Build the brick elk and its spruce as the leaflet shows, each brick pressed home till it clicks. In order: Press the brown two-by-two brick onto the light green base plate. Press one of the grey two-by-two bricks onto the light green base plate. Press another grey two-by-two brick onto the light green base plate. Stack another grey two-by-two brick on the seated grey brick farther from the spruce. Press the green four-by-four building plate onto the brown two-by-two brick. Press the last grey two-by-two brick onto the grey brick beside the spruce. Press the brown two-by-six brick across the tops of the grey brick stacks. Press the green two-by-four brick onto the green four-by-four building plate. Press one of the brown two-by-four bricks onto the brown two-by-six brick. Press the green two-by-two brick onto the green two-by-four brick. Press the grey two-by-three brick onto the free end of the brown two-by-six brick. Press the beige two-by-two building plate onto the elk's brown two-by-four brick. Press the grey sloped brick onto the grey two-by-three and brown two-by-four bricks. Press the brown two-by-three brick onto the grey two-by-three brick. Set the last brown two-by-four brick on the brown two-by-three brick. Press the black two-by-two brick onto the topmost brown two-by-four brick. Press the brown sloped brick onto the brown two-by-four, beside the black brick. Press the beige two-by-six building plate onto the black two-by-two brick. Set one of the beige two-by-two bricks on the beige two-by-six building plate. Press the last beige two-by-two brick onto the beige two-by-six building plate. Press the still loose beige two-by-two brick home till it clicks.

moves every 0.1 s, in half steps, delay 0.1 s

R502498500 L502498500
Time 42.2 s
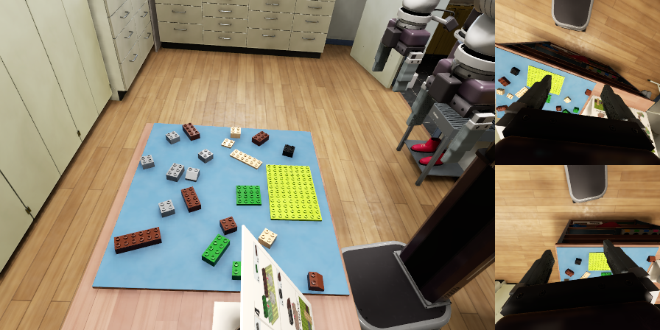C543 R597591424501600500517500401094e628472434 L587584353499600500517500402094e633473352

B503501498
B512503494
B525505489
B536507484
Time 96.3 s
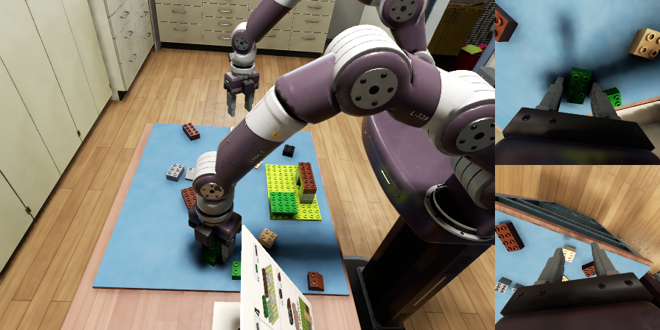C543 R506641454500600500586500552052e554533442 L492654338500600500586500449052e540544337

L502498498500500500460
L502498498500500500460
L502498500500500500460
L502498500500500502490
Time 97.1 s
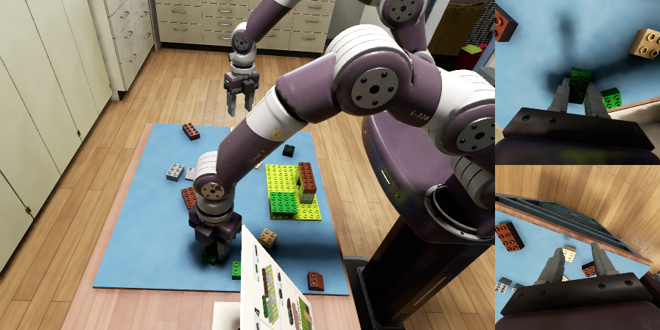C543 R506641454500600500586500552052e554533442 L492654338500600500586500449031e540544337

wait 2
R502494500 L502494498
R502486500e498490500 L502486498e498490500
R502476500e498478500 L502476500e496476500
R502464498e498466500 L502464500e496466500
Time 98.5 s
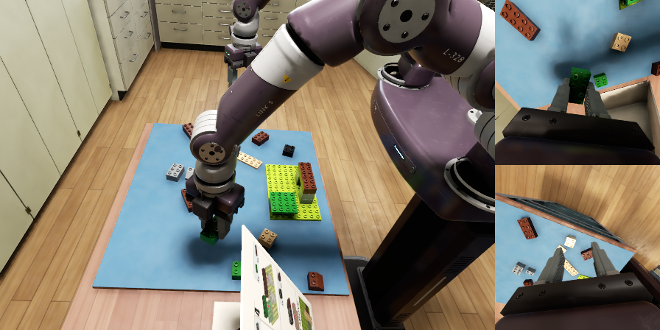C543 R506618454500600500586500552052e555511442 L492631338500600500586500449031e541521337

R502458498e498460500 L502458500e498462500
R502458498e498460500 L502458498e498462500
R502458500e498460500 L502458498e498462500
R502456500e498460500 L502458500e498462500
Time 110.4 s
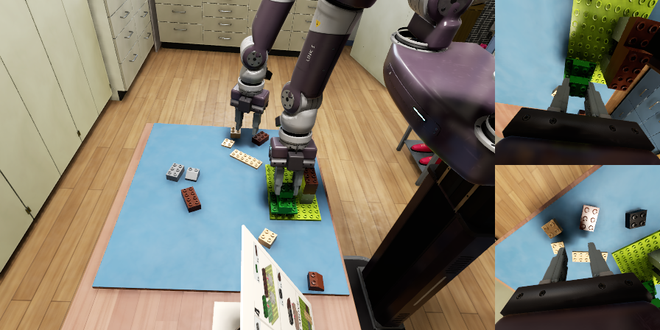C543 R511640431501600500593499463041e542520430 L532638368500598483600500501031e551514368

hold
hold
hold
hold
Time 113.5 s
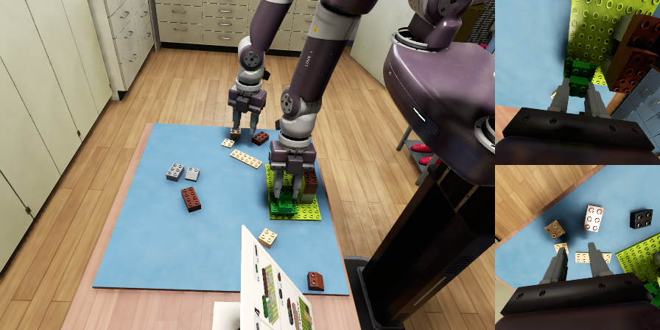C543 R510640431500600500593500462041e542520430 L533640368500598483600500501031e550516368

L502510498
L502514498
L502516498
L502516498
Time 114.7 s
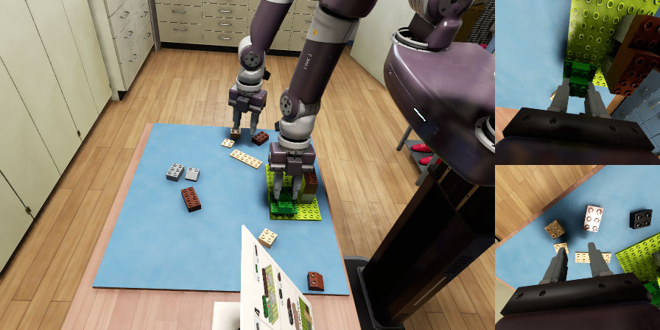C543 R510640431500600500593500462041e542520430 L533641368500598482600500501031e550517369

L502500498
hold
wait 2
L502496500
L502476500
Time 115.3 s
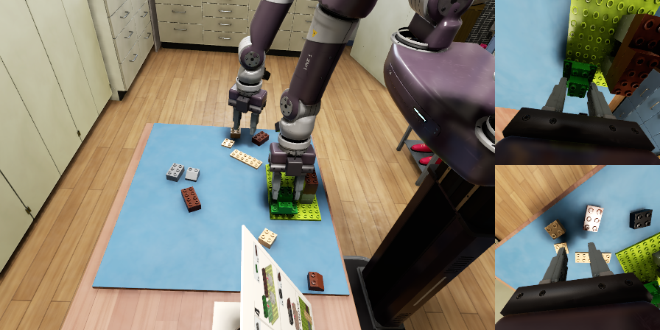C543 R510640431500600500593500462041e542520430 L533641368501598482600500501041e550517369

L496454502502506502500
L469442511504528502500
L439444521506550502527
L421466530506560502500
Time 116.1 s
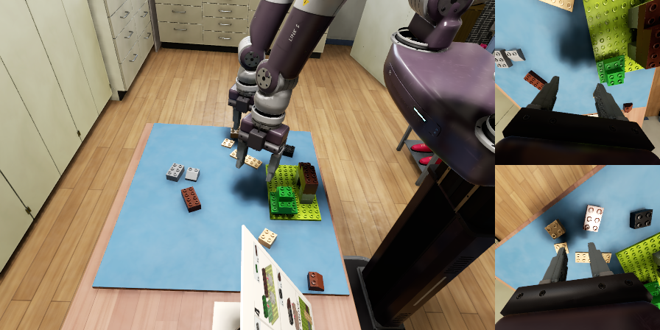C543 R510641431500600500593500462041e542520430 L511629377488599491585505448068e547510367

L422510530501562512500
L421510530499562514500
L421510530495562514500
L420510532493562516500
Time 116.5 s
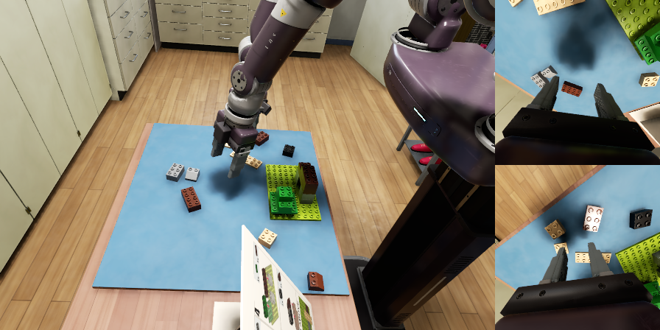C543 R510640431500600500593500462041e542520430 L491632385477597500546511412068e541520367

L418512532493562518500
L414512534493560518500
L414516534491558520500
L423526528491552520500
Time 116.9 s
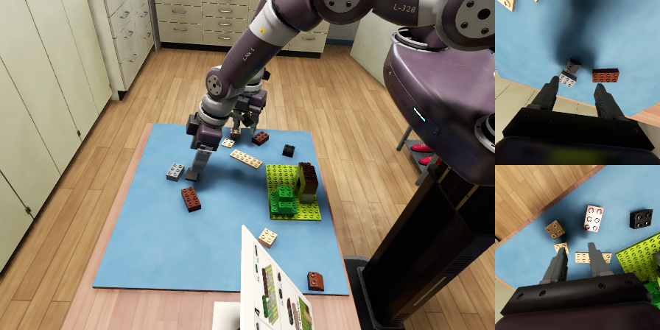C543 R510640431500600500593500462041e542520430 L475635391468595506506508401068e538529368

L435534523491542516500
L461530514493528512500
L488522505498516508500
L500510502
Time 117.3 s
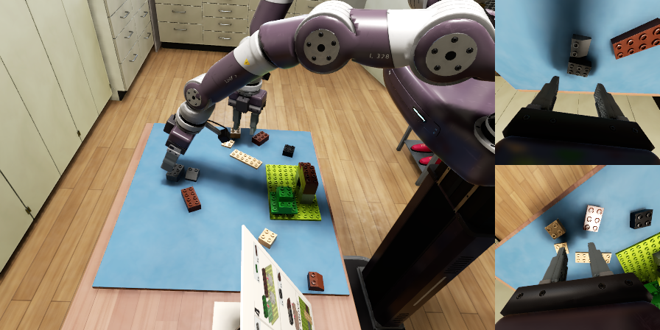C543 R510641431500600500593500462041e542520430 L461642397461591511473500404068e536548367

L502502500
hold
hold
L504518498
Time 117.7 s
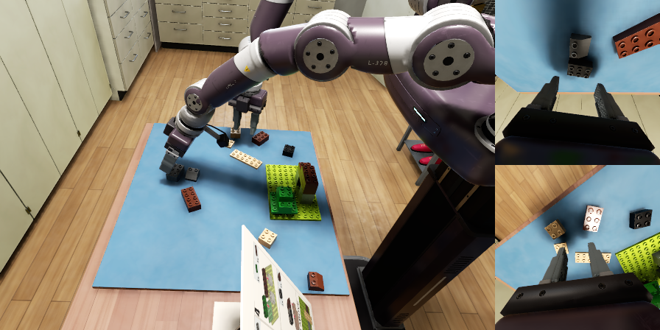C543 R510640431500600500593500462041e542520430 L460643397460591512472500404068e536549367

L506536498500498500500
L504540498
L502534498
L504526498
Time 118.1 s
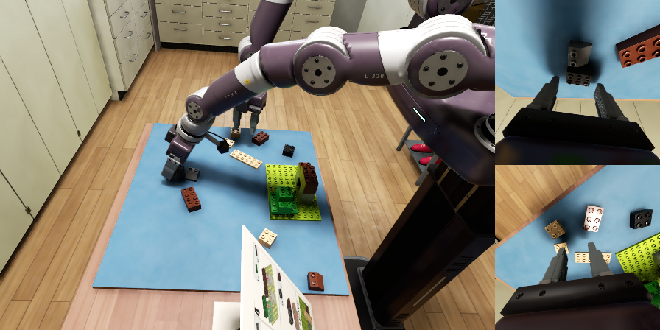C543 R510640431500600500593500462041e542520430 L461650397460591511472500404068e537560367

L504514498
L504506498
hold
hold
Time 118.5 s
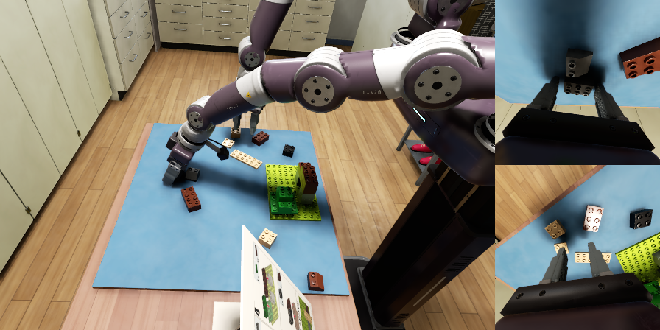C543 R510640431500600500593500462041e542520430 L461653397460591512472500404068e538563366

L504496498500500500460
L504496498500500500460
L504498498500500502460
L504498498500500502490
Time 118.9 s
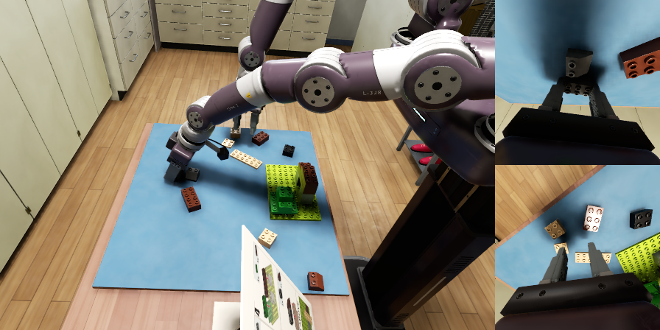C543 R510640431500600500593500462041e542520430 L461653397460591512473500404047e538563366

L504498498500500500490
L502498498500500500490
hold
hold
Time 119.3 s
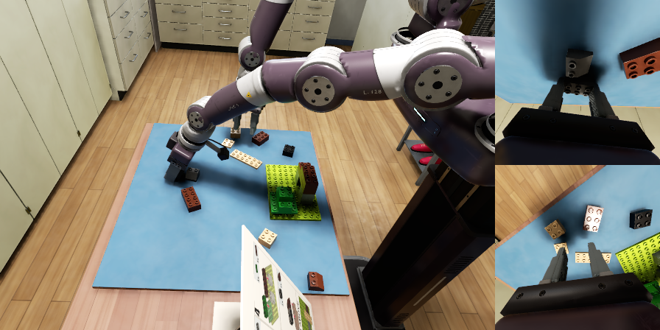C543 R510640431500600500593500462041e542520430 L461653397459591512472500404047e538563366

hold
L504498498
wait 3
L506478498
L514458497498500500500
L542446496496500500500
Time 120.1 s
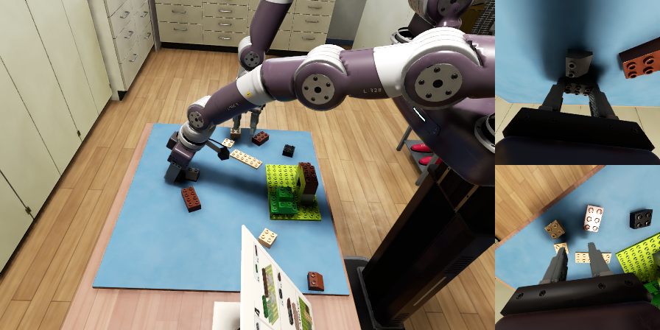C543 R510641431500600500593500462041e542520430 L461652397459590512472500404047e537560367

L576450496496500502500
L598468495500500500500
L608496497504502498500
L594522496
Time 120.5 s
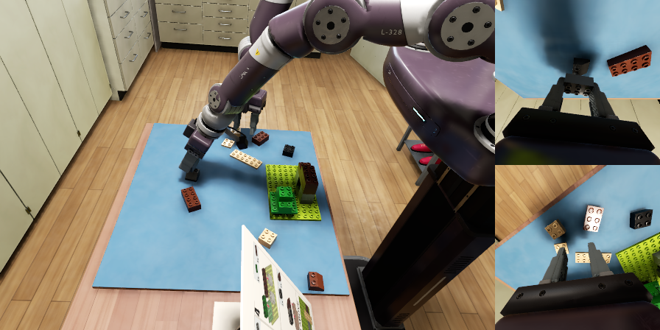C543 R510640431500600500593500462041e542520430 L477643396458590511472499404047e542535370

L572536495
L540532496
L514522499
L504518498
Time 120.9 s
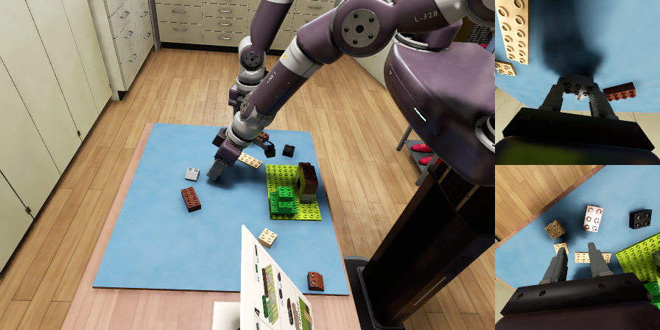C543 R510640431500600500593500462041e542520430 L490649396459590512471500404047e549541369

L502516498
L502512498
L502506498
L502502498
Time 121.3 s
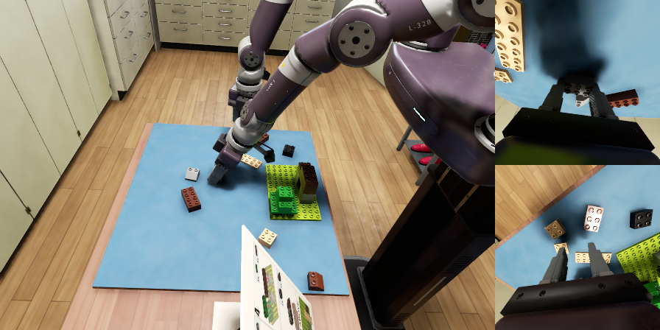C543 R510640431500600500593500462041e542520430 L490653396459591512471500404047e549544369

hold
hold
hold
L502498500500500500510
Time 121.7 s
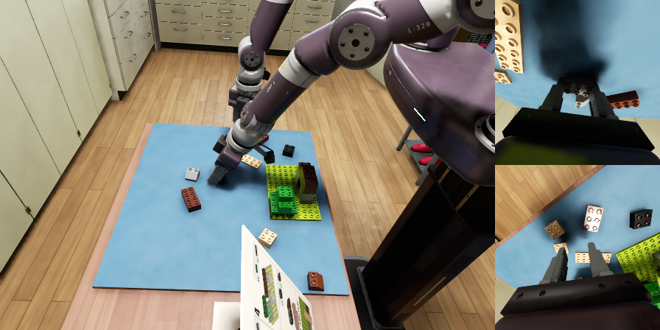C543 R510640431500600500593500462041e542520430 L490653396459591512471500404047e549544369

hold
L504498498
hold
L502486498
L502466498498500500500
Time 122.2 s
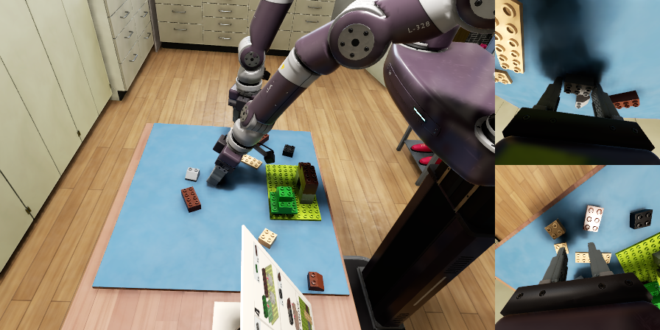C543 R510640431500600500593500462041e542520430 L490653396459591512471500404057e549543369

L504458496486510497500
L504466494468526497500
L504476494462540492495
L506478496471552487500
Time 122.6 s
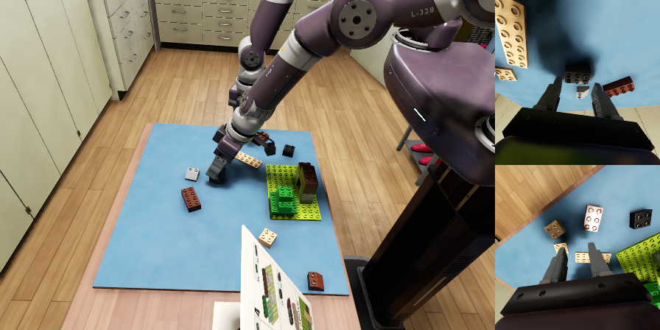C543 R510640431500600500593500462041e542520430 L490646395462592503459486410056e546534373

R492502500 L508478498481558485500
R478506499 L506478500491560486500
R462512498 L506480500495562486500
R450518498 L504480502496564490500
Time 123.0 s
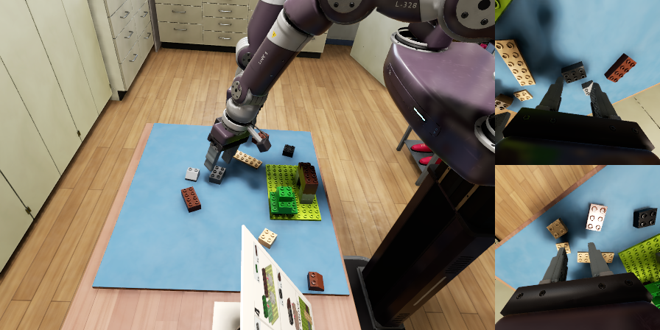C543 R507642431500600500593500462041e540524430 L491641395473596505423482438052e541527373

R454516500 L500482502494564490500
R472510501 L496490498487562487500
R488504499 L498502496483560485500
L502510494483560485500
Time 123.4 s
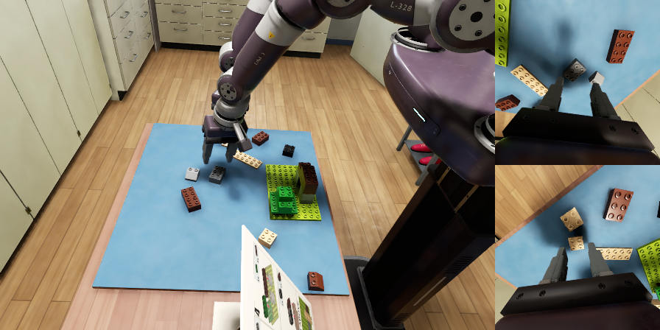C543 R498645431500600500593500462041e538530430 L490639395485599508403487482052e538529371

L504516494487556485500
R502498498 L504518496491548488500
L504514496492536490500
L504508496496522494500
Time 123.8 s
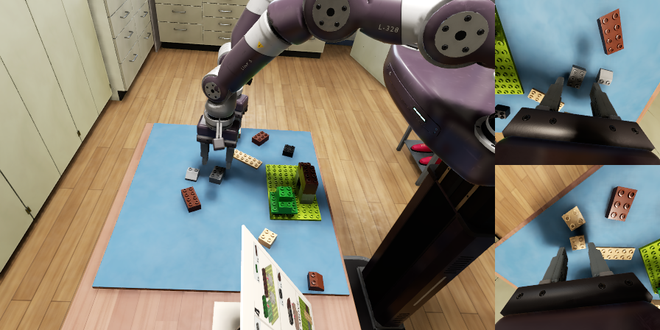C543 R498645431500600500593500462041e538530430 L490643395498600501402498521052e537538371

L502504498498510498500
hold
L502498498
hold
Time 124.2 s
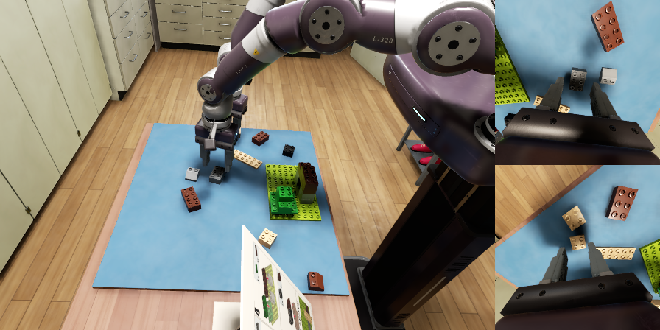C543 R498645431500600500593500462041e538530430 L491644395500600500404500529052e537539371

hold
L502516498
L502534496
L500540496
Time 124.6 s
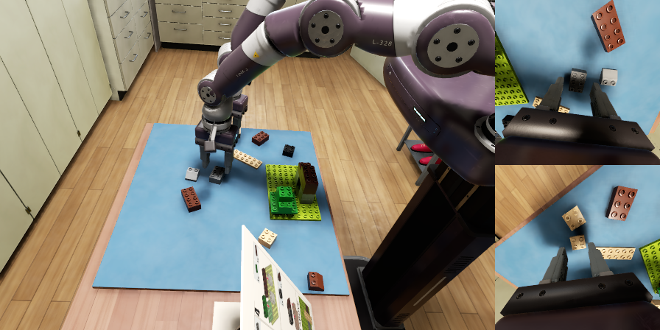C543 R498645431500600500593500462041e538530430 L491648394500600500404500528052e537543371

L500536498
L502526498
L502516498
hold
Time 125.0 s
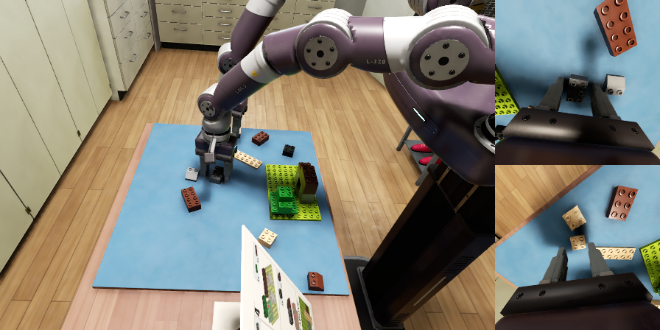C543 R498645431500600500593500462041e538530430 L490654394500600500404500528052e537550371

hold
L502498500500500500460
L504498500500500500460
L504498498500500500466
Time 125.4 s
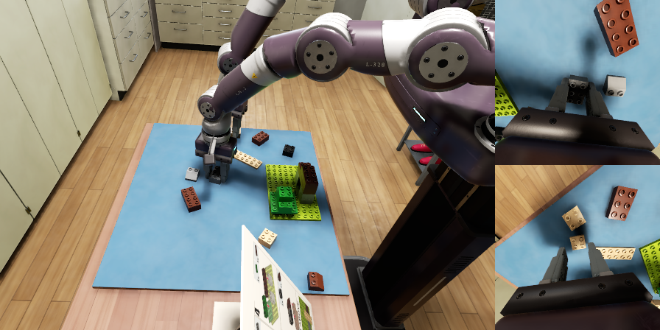C543 R498645431500600500593500462041e538530430 L490655394500600500404500528031e538551371

hold
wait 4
L502496498
hold
hold
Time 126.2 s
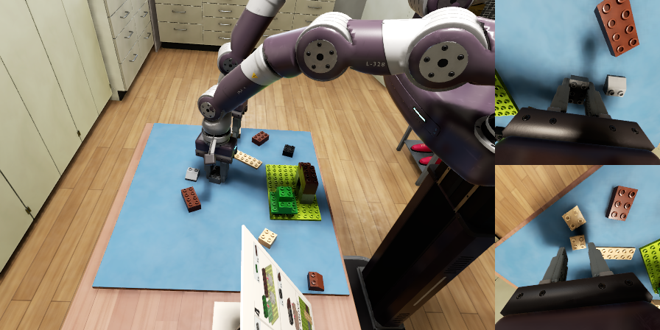C543 R498645431500600500593500462041e538530430 L490654394500600500404500528031e538551371

L504498498
hold
L504494498
L512478499
L526462499502496500500
L562450499500492500500
